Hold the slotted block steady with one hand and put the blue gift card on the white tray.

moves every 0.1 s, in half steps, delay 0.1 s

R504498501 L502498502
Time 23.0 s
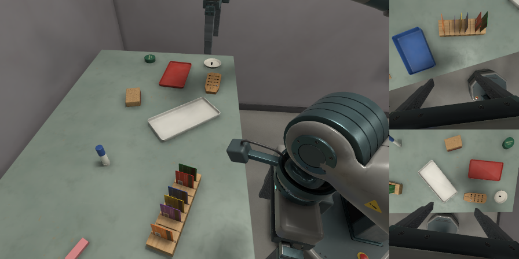C547 R518584432500600500523500597128e592535471 L537607286500600500523500597128e597552227

R501504486501498504500 L490498510500510500500
R501516461499498508500 L468502526500524500500
R498528435501494514500 L454502537500538500500
R495538418499492518460 L448504540500544500460
R495542405500490524460 L452504537500546502460
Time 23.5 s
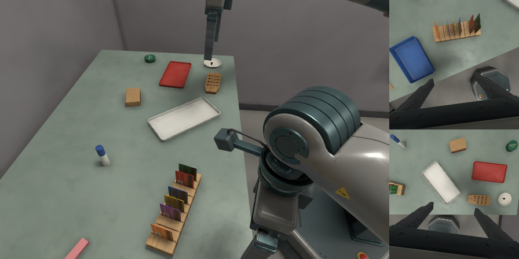C547 R517588424495600501521500598114e591537471 L531608290501600500537500593114e593552230

R496542399499490529460 L457502534500548502478
R498540399500488533460 L461502532498548502500
R498542399498486535460 L463500531498548502500
R496542401499486537460 L463502531500548502500
R496542403499486537480 L465502529500548502500
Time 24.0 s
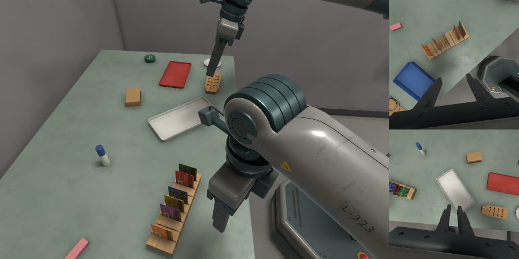C547 R516597403472596500512503599007e589543468 L521609297500600500567500574077e584553239

R497540405499486537500 L464502527500548502500e468496536
R497540407499486537500 L466502527500548502500
R496538409499486537500 L467500529500548500500
R496538409501484536500 L467500528498548500500
R495538407501484536500 L465502529498548502500
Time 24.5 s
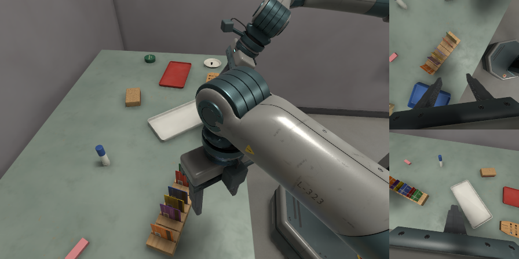C547 R514607382448585496500505600000e587550463 L513610303501600501589499545077e578552246

R496540403499484537500 L464502527500548502500
R496542403499486537500 L466504527500548502500
R496542401499486537500e491568439 L465504529500548502500
R494546401500486535500 L463506531500548502500
R491552406500488531500 L461508534500548500500
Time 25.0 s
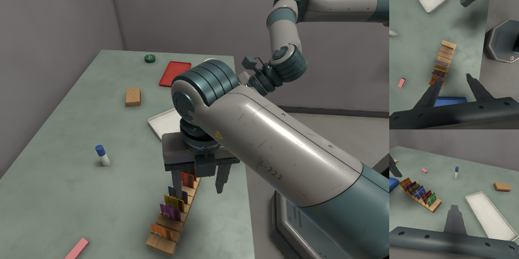C547 R513615363429570490489503599000e584560452 L506611308500600500599500514077e572553254

R482558414499490529500 L459512534498548500500
R476566423498490525500 L457518534498548502500
R473568442500492520500 L459530532500542502500
R470566461 L463546529500536502500
R478548480 L473544521500524502500
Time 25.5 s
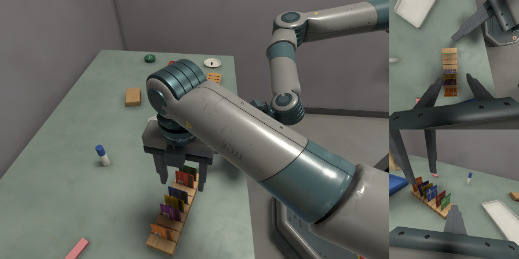C547 R508630344418554483481500598000e584574437 L496616315501600500597499476077e566554265

R486526492 L488528512
hold
L503498504
hold
hold
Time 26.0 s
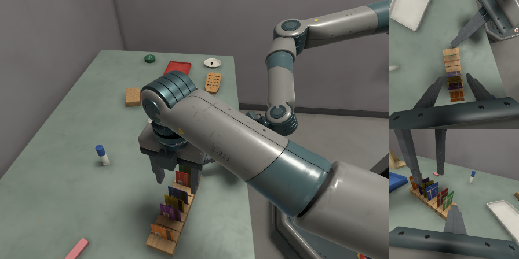C547 R505635342417553483480500598000e585579433 L493621317500600500595500468077e564557269

hold
hold
R505496503 L505496503
L505494503
Le499492504
hold
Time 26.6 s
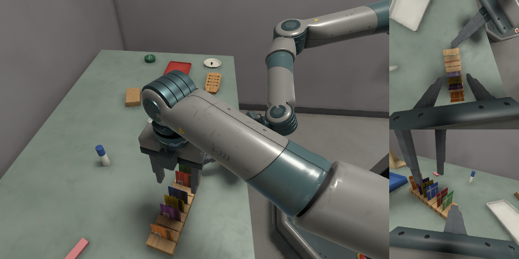C547 R505635342417553483480500598000e585579433 L493621317500600500595500468077e564557269

hold
hold
hold
R484508493 L502520502
R467518486 L502540502
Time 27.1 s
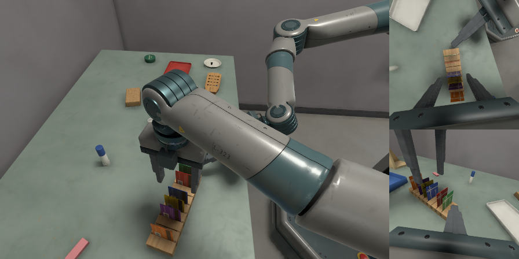C547 R505635342417553483480500598000e585579433 L493620317500600500595500468077e564556269

R464528482 L502552502
R475532486 L500546500
R489526494 L502532502
R498518498 L502520502
hold
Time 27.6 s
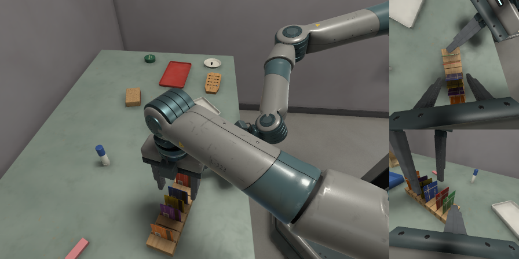C547 R499641339417553483480500598000e586582427 L493630317500600500595500468077e564561269

hold
R502506502
hold
L502498502
L502498502500500500473
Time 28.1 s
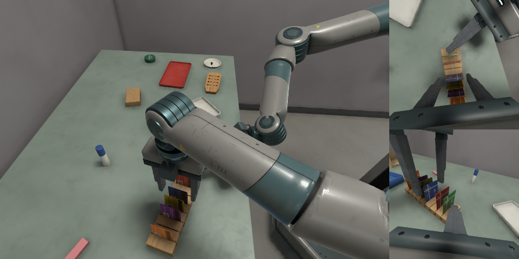C547 R499641339416552483480500598000e586582427 L493631317500600500595500468077e564561269

hold
hold
hold
hold
L502498502500500500495
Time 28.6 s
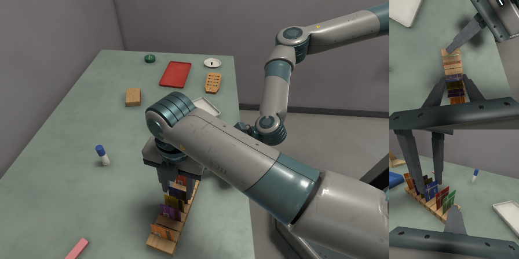C547 R499641339416552483480500598000e586582427 L493631317500600501595500468053e564561269

hold
hold
L502494502
L502478502
L502456502
L498424502
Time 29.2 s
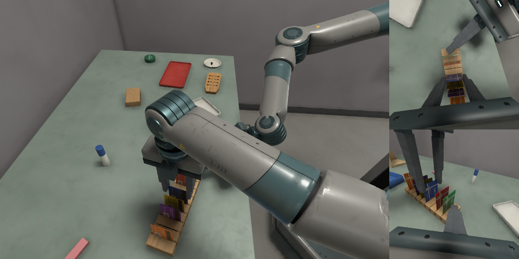C547 R499641339416552483480500598000e586582427 L493629317500600501595500468053e564561269

L489402506
L458406516
L428426529
L415460548500498500500
L418484562500496502500
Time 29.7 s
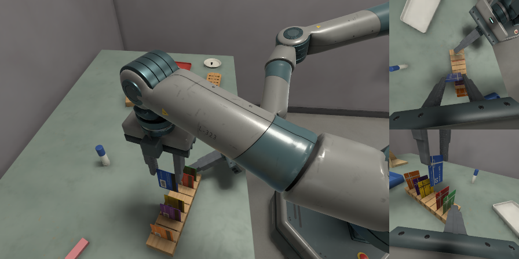C547 R499641339416552483480500598000e586583427 L485612320501600502595500468053e561553277

L435504579503490504500
L456514602509482504500
L476522622515472503500
L494526631519466503500e496516578
L503526630523462504500
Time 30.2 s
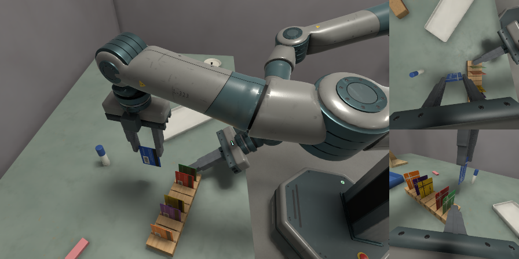C547 R499641339416552483480500598000e586582427 L473614340500600508598502480053e555551306

L509524624525460504500
L510522620525458502500
L512524620527458501500
L512522622525460502500
L512524622525460504500
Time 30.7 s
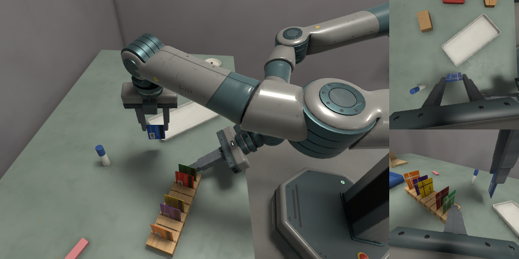C547 R499641339416552483480500598000e586583427 L474620367493597524599505511053e555557311

L513524626525460502500e505534528
L512526630525462502500e507532537
L511522628523466502500e505528550
L511522616519474503500e504526556
L508516590513482502500
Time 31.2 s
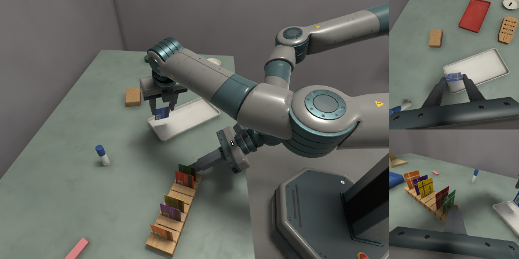C547 R499641339416552483480500598000e586583427 L476626394483592537592501539053e555564316

L505508552
hold
hold
hold
hold
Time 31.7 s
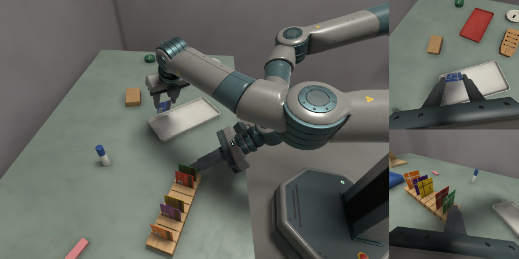C547 R499641339416552483480500598000e586583426 L477627403481590539590500544053e556566322

hold
hold
hold
L504500499
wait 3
L507516495
L512534486
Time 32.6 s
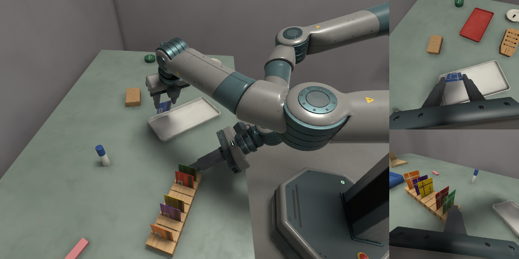C547 R499641339416552483480500598000e586583426 L477628403481590539590500544053e556566322

L516546475
L519544468
L519544462
L521542462
L520550466
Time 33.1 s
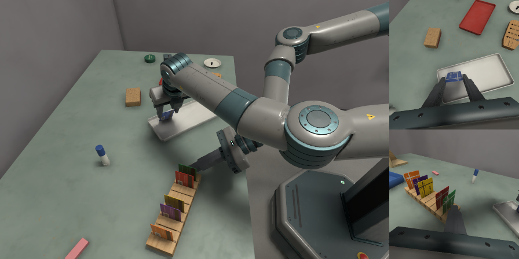C547 R499641339416552483480500598000e586583426 L479636397480590539590500544054e556572314

L519554470500500500505
L514548479
L511540484
L507524493
L505512495
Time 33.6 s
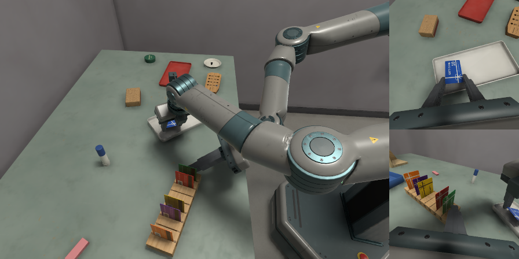C547 R499641339416552483480500598000e586583427 L482646391480590540590500544054e558579306

hold
L502498500
hold
L502498502498500500505
hold
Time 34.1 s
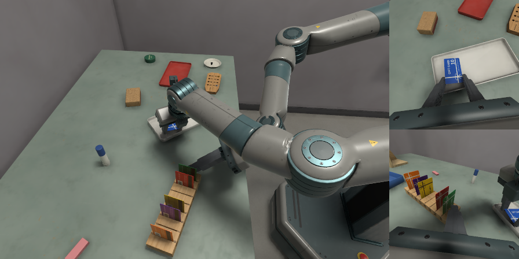C547 R499641339416552483480500598000e586583426 L483648390480590540590500544052e558580306

hold
L502498502500500500514
hold
hold
hold
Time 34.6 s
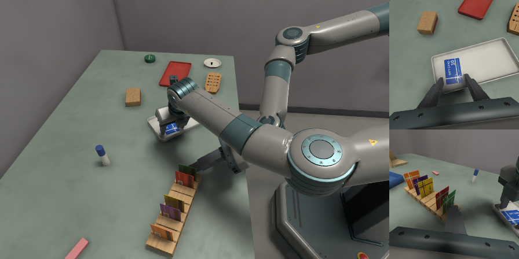C547 R499641339416552483480500598000e586583426 L483648391480590539590500544066e558580306

L504484497
L505456495e494474491
R511490504 L506420491
R528464507 L510392486
R543432510 L511376484
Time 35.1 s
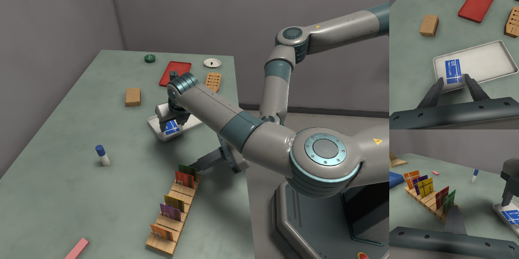C547 R499641339417552483480500598000e586582427 L483642390480590539590500544066e558576303

R555404514 L511374484
R558396518500500500540 L512398488500500500540
R558398516500502500540 L509440494500500498540
R545420512500502500540e494460523 L504474499500500498540
R528452507500500500540e498482513 L502494502500500500529
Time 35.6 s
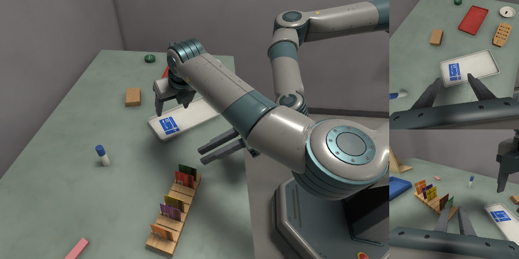C547 R509623342417553483480500598039e583572435 L485619387480590539590501545099e556565298

R513480504500500500540 L502498502500500500500
R505494503500500500540
R504498501500500500539
hold
hold
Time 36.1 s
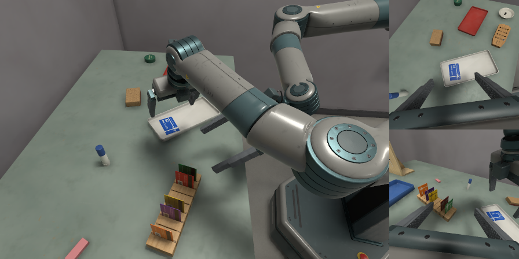C547 R513618342417553483480500598128e583569437 L485619387480590539590500545128e556565298

hold
hold
hold
hold
hold
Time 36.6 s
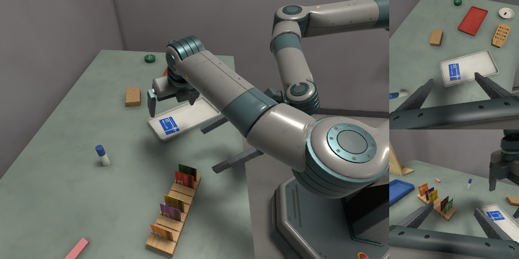C547 R513618342417553483480500598128e583569437 L485619387480590539590500545128e556565298

hold
hold
hold
hold
hold
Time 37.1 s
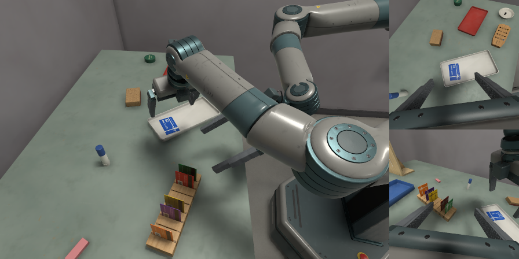C547 R513618342417553483480500598128e583569437 L485619387480590539590500545128e556565298

done
